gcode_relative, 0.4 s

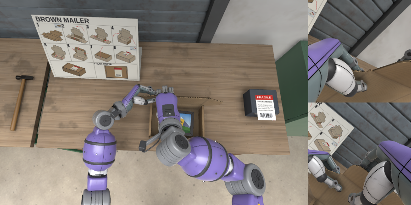R 638 -20 1101, 37 -4 -93, 93 -1 37, 44, tips 15 19 124, 21 79 126, 4 77 126, -13 75 122. L 690 -8 1028, -10 -97 -24, -99 10 1, 0, tips 14 -37 124, 21 -48 124, 3 -51 124, -13 -52 122. Base. Camera 431 25 1784, 30 -2 -95, -8 -100 0

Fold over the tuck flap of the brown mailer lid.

T1 G91 G1 X-15.0 Y1.4 Z-27.9 A-1.1 B-11.4 C0.2 S27.0
T1 M100 (index) 0.7 -2.9 -0.9
T1 M100 (middle) -0.4 -1.2 -1.1
T2 G91 G1 X-0.2 Y-0.4 Z-0.2
T2 M100 (index) 0.2 -0.9 1.1
T2 M100 (ring) 1.0 -0.6 -0.3
